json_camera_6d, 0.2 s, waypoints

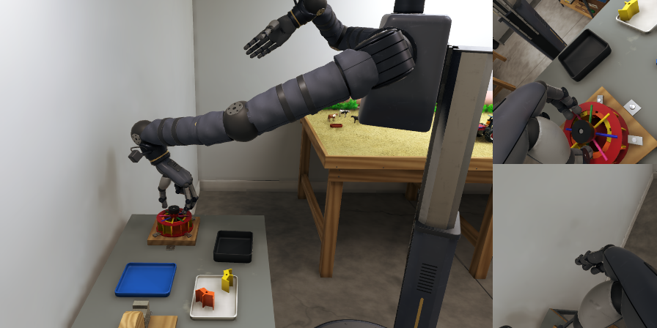R 26 -387 1264, -73 62 -30, -36 3 93, 96, tips 15 -12 123, 21 106 124, 4 106 125, -13 107 122, -28 104 102. L -202 120 1123, -13 91 38, -98 -19 11, 46, tips 15 -17 124, 24 -77 125, 7 -78 125, -10 -40 66, -22 -39 59. Camera 1468, 2 -93 -37
{"right": {"position": [0.026, -0.387, 1.264], "rotation": [-0.586, -0.785, -0.200, -0.362, 0.033, 0.932], "gripper": 0.096, "thumb": [0.015, -0.012, 0.123], "index": [0.021, 0.106, 0.124], "middle": [0.004, 0.106, 0.125], "ring": [-0.013, 0.107, 0.122], "little": [-0.028, 0.104, 0.102]}, "left": {"position": [-0.202, 0.120, 1.123], "rotation": [-0.169, 0.359, -0.918, -0.977, -0.185, 0.108], "gripper": 0.046, "thumb": [0.015, -0.017, 0.124], "index": [0.024, -0.077, 0.125], "middle": [0.007, -0.078, 0.125], "ring": [-0.010, -0.040, 0.066], "little": [-0.022, -0.039, 0.059]}}

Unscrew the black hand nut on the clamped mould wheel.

{"right": {"position": [0.026, -0.387, 1.264], "rotation": [-0.586, -0.786, -0.199, -0.361, 0.032, 0.932], "gripper": 0.096, "thumb": [0.015, -0.012, 0.123], "index": [0.021, 0.106, 0.124], "middle": [0.004, 0.106, 0.125], "ring": [-0.013, 0.107, 0.122], "little": [-0.028, 0.104, 0.102]}, "left": {"position": [-0.202, 0.121, 1.123], "rotation": [-0.167, 0.357, -0.919, -0.977, -0.188, 0.104], "gripper": 0.046, "thumb": [0.015, -0.016, 0.124], "index": [0.024, -0.077, 0.125], "middle": [0.007, -0.077, 0.125], "ring": [-0.010, -0.040, 0.066], "little": [-0.021, -0.039, 0.060]}}
